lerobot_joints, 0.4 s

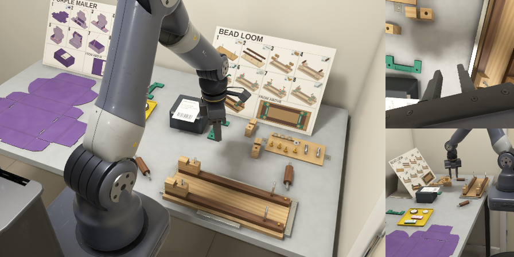R joints 14 32 102 -9 42 58, 448 -117 120, 4 -11 -99, -91 -42 1, 32. Torso joints 539. Base. Camera -317 -341 789, 72 28 -64, 38 -92 2
{"j1.pos": 13.5, "j2.pos": 32.3, "j3.pos": 101.8, "j4.pos": -8.7, "j5.pos": 42.4, "j6.pos": 57.6, "grip.pos": 29, "t1.pos": 538.6, "forward.pos": 0.0, "left.pos": 0.0, "turn_left.pos": 0.0}

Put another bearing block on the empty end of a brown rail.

{"j1.pos": 17.2, "j2.pos": 45.3, "j3.pos": 78.2, "j4.pos": -1.3, "j5.pos": 52.5, "j6.pos": 11.5, "grip.pos": 29, "t1.pos": 538.6, "forward.pos": 0.0, "left.pos": 0.1, "turn_left.pos": 0.0}
